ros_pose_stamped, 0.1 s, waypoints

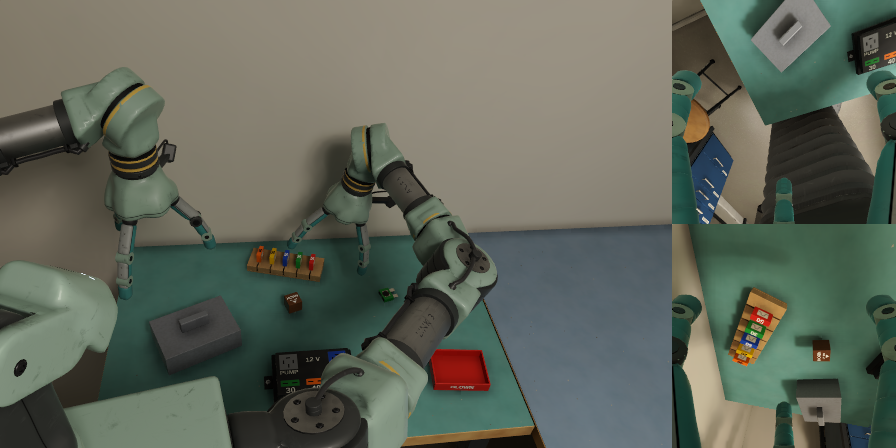R 577 -412 119, 11 21 -97, -87 49 1, 142, tips 0 -82 147, 71 41 147, -71 41 147. L 445 -86 293, 0 0 -100, 0 -100 0, 142, tips 0 82 147, 71 -41 147, -71 -41 147. Camera -220 -122 903, 71 -26 -66, -30 -95 6
right_pose: {position: {x: 0.5768, y: -0.4120, z: 0.1190}, orientation: {x: -0.502, y: 0.857, z: 0.063, w: 0.102}}
right_gripper: {position: 0.1421}
right_thumb: {thumb_x: 0.0000, thumb_y: -0.0818, thumb_z: 0.1467}
right_index: {index_x: 0.0707, index_y: 0.0408, index_z: 0.1467}
right_middle: {middle_x: -0.0707, middle_y: 0.0408, middle_z: 0.1467}
left_pose: {position: {x: 0.4448, y: -0.0860, z: 0.2931}, orientation: {x: -1.000, y: 0.000, z: 0.001, w: 0.001}}
left_gripper: {position: 0.1421}
left_thumb: {thumb_x: 0.0000, thumb_y: 0.0820, thumb_z: 0.1466}
left_index: {index_x: 0.0711, index_y: -0.0410, index_z: 0.1465}
left_middle: {middle_x: -0.0711, middle_y: -0.0411, middle_z: 0.1465}

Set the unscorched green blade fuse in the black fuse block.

right_pose: {position: {x: 0.5901, y: -0.3922, z: 0.1274}, orientation: {x: -0.513, y: 0.854, z: 0.049, w: 0.070}}
left_pose: {position: {x: 0.4448, y: -0.0861, z: 0.2935}, orientation: {x: -1.000, y: 0.000, z: 0.000, w: 0.000}}
